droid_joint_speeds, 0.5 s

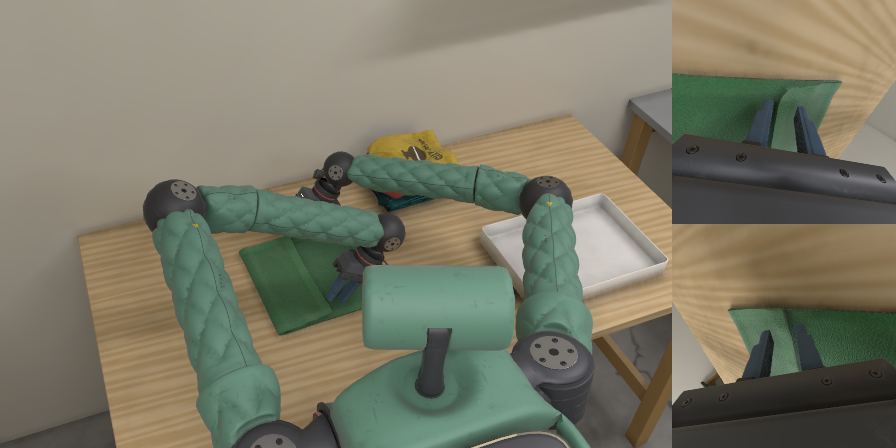R joints 82 36 -91 88 108 -58 -139, 871 -46 44, 0 58 -82, 5 -82 -58, 28. L joints 103 7 -116 105 99 -99 96, 621 -61 45, 0 58 -82, -5 82 58, 28. Torso joints 587. Base. Camera -486 340 1389, 69 -25 -68, -35 -94 -1

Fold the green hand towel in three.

[0.00, 0.00, 0.00, 0.00, 0.00, 0.00, 0.00, 0.74, 0.00, 0.00, 0.00, 0.00, 0.00, 0.00, 0.00, 0.75, 0.000, 0.000, 0.000, 0.000]
